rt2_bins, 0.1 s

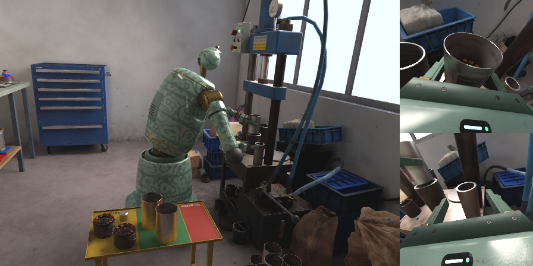R 548 -120 596, 98 17 -10, 17 -99 1, 87. L 698 86 683, 78 -56 -28, -58 -81 1, 83. Base. Camera -397 -1532 1141, 36 89 -28, 93 -36 5

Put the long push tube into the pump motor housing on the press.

0 140 130 122 129 128 132 53 129 128 127 123 132 128 87 128 128 128
